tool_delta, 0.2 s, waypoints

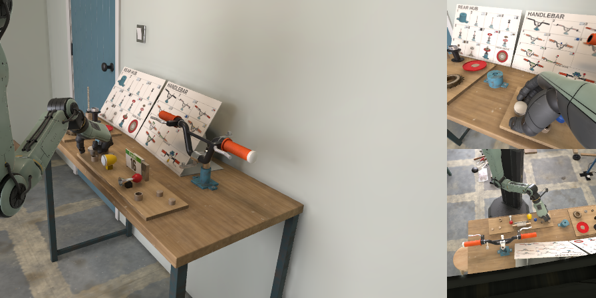R -445 463 1170, -30 88 38, 77 -2 64, 42, tips 24 24 149, 30 87 150, 8 84 148, -13 50 72. Base. Camera 498, 4 33 94, 99 -11 0

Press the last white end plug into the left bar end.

R500500501500500500509t497498500i500502500m500514501r500499506 B500500500
